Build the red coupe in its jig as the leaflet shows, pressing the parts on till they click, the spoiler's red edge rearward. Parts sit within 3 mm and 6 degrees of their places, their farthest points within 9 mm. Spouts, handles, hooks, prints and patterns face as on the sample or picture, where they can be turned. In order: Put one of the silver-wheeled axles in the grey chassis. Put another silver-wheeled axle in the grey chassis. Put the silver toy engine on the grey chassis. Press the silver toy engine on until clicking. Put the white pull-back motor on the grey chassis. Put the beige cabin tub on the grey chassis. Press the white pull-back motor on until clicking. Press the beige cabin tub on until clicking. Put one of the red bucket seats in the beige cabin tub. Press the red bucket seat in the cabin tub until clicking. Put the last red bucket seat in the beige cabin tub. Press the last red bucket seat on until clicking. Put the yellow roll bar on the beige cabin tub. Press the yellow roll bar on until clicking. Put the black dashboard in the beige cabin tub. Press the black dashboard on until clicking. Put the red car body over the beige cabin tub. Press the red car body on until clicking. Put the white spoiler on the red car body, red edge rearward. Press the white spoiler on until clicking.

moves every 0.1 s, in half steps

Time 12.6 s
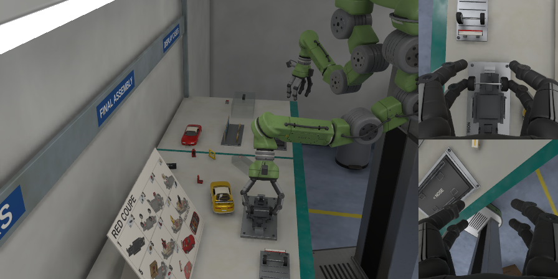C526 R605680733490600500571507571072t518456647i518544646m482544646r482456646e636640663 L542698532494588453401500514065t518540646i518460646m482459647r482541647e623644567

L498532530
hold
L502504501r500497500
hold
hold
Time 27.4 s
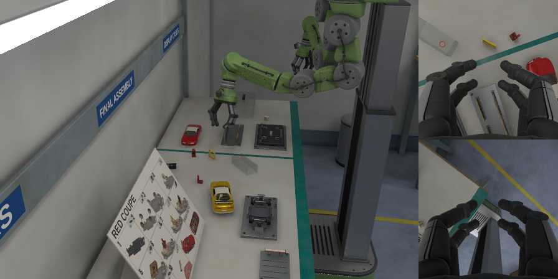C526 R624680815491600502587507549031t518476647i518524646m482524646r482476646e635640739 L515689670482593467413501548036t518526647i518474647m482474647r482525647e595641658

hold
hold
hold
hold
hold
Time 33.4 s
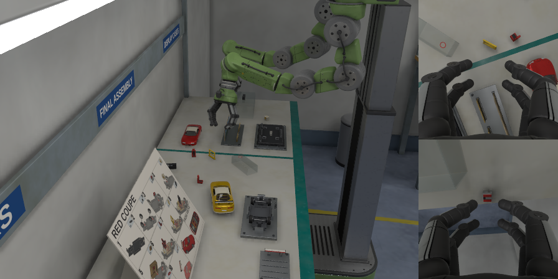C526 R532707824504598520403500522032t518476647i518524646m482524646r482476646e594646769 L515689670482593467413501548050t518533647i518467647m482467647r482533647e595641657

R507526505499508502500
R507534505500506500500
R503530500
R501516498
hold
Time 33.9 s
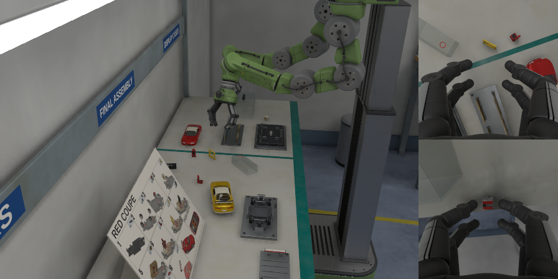C526 R533714825505598520403500526032t518476647i518524646m482524646r482476646e594647770 L515689670483593467413501548050t518533647i518467647m482467647r482533647e595641657

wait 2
R501498498
Rt500503500i500498500m500498500r500502500
Rt500506500i500495500m500495500r500505500
hold
Rt500506500i500495500m500495500r500505500
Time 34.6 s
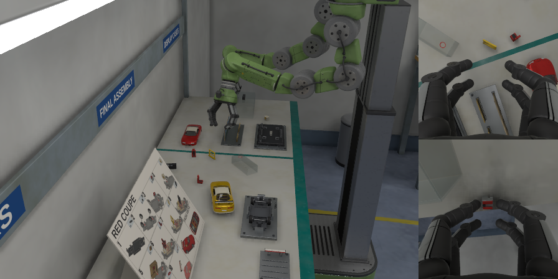C526 R533714825505598520403500526023t518481647i518520646m482520646r482480646e594647770 L515689670483593467413501548050t518533647i518467647m482467647r482533647e595641657

Ri500495500m500495500r500505500
Rt500502500i500499500m500499500r500501500
Rt500510496i500486495m500486495r500514495
Rt500519491i500475488m500475488r500525488
hold
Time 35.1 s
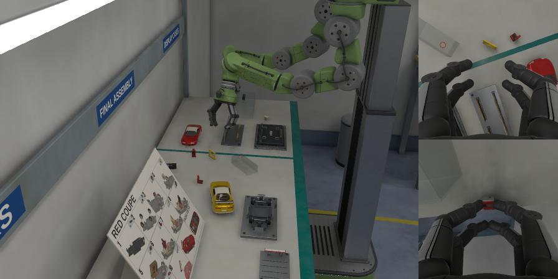C526 R533714825505598520403500526012t518487646i518515645m482506642r482494642e594647770 L515689670483593467413501548050t518533647i518467647m482467647r482533647e595641657

Rt500516493i500478490m500487494r500513494
R502494497t500513495i500482493m500492497r500508497
R502476497t500511496i500484494m500494498r500506498
R501452496t500509497i500487495m500496499r500504499
R494426488t500506498i500490497m500499500r500501500
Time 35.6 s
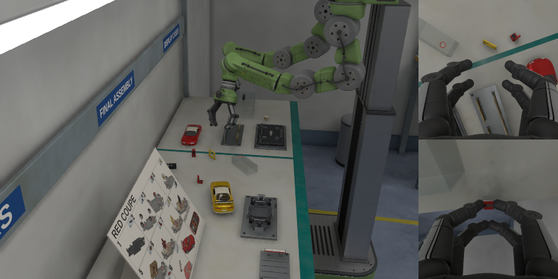C526 R533708825505598520403499525012t518487646i518515646m482506643r482494643e594646770 L515689670483593467412501548050t518533647i518467647m482467647r482533647e595641657

R486412475t500505498i500493498m500502501r500498501
R472416456t500504498i500495498m500504501r500497501
R466430444t500503499i500496499m500504502r500496502
R466452447t500502499i500497499m500504502r500496502
R476468461m500504501r500496501
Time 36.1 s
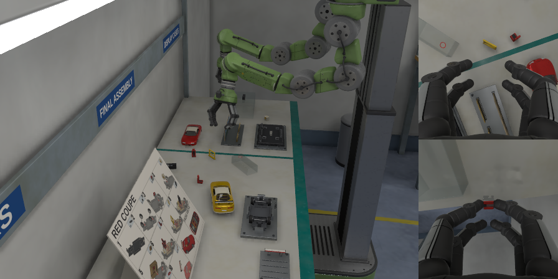C526 R525691814505598520403499525014t518486646i518516646m482511645r482489645e591640766 L515689670483593467412501548050t518533647i518467647m482467647r482533647e595641657

R488484479t500501500i500498500m500503501r500497501
Rr500497501
Rt500502499i500497499r500499500
Rt500502499
Ri500497499m500501500r500499500
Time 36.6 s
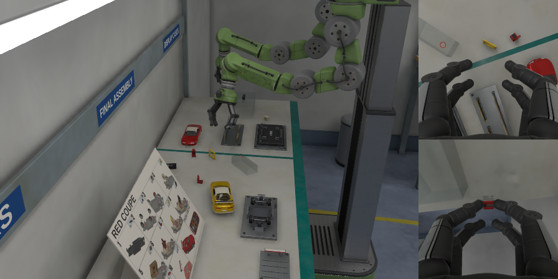C526 R524690813505598520403500526014t518486647i518516646m482513646r482487645e590639766 L515689670482593467413501548050t518533647i518467647m482467647r482533647e595641657

Ri500498499 B499503500
Rt500504499i500495498m500498499r500502499 B497508500
Ri500493498m500496499r500504499 B495514500
R503496492t500506498i500491497m500494498r500506498 B493521500
Rt500505498i500492498m500496499r500504499 B491527500
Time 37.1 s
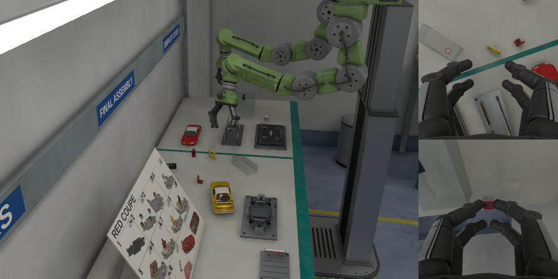C526 R525690808505598519403500526013t518486647i518515646m482511645r482490645e591639760 L516689665483593467412501548050t518533647i518467647m482467647r482533647e596641652

Rt500504498i500495498m500499500r500501500 B489533500
Rt500503499i500496499m500503501r500497501 B488538500
Rt500502499i500497499m500504501r500496501 B486543501
Rr500496501 B484547501
Ri500498499m500503501 B483552500
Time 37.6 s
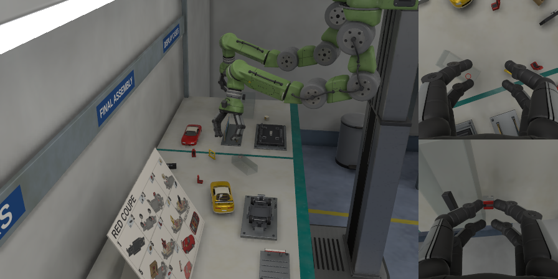C526 R529690784505598520403500525014t518486647i518516646m482512645r482488645e594639739 L520689641483593467412501548050t518533647i518467647m482467647r482533647e600641631

Rt500502500r500498501 B482557500
Rt500504499i500495498m500498499r500502499 B480561500
Rt500505498i500492497m500495498r500504498 B478564501
Rt500504498i500494498m500497499r500503499 B478567500
Ri500495499m500499500r500501500 B477569501
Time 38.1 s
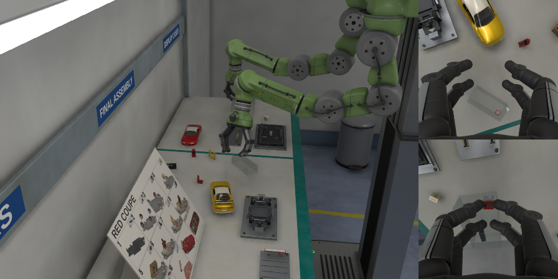C526 R535690754505598520403500525013t518486646i518516646m482510644r482490644e600639707 L526689611483593467412501548050t518533647i518467647m482467647r482533647e606641599

Rt500503499m500501501r500499501 B477571500
R501498498 B476573501
B476574500
Rt500502500i500496499m500501501r500499501 B475574501
Ri500497499m500502501r500498501 B475574500
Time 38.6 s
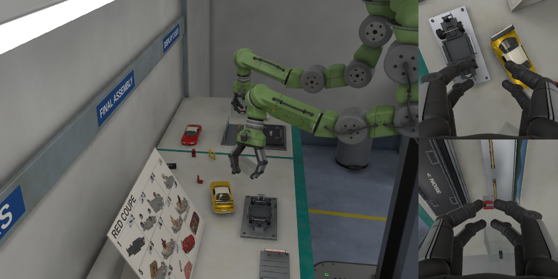C526 R542690711505598520403500525014t518486647i518516647m482511646r482488645e607639668 L533689568483593467412501548050t518533647i518467647m482467647r482533647e613641560

B475574501
Rm500502500 B476572500
Ri500498499r500499500 B477571501
Rt500502499r500499500 B478569500
B478567500
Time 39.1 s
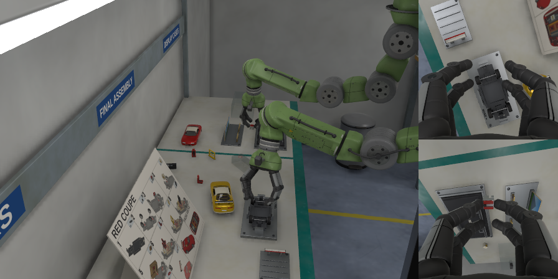C526 R548690676505598520403500525015t518486647i518516646m482513646r482487646e614639630 L540689533483593467412500548050t518533647i518467647m482467647r482533647e620641522

Rr500499500 B479564500
B480560501
B481556501
B483551500
B485547500
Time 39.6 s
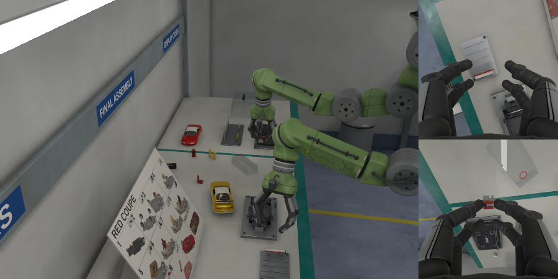C526 R554689644505598520403500525015t518486647i518516646m482514646r482486646e620639598 L546689502483593467412500548050t518533647i518467647m482467647r482533647e626641490

Rm500501500 B486542500
B488537500
B490531500
B492525501
B493519501
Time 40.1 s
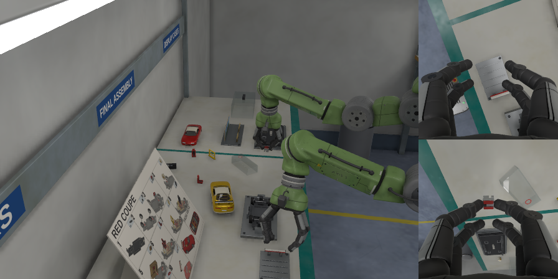C526 R558689626505598520403500525015t518486647i518516646m482514646r482486646e623639580 L549689483483593467412500548050t518533647i518467647m482467647r482533647e630641472

B495513500
B497508499
hold
hold
hold
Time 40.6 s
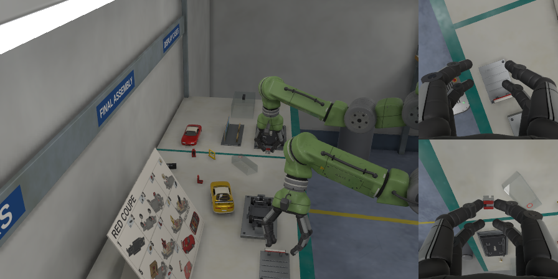C526 R559690622505598520403500525015t518486647i518516646m482514646r482486646e624639576 L550689479483593467412501548050t518533647i518467647m482467647r482533647e631641468

hold
hold
hold
R500498483499510502500 Lt500502500i500497500m500497500r500503500
R497502469499520502500 Lt500508500i500492500m500491500r500509500
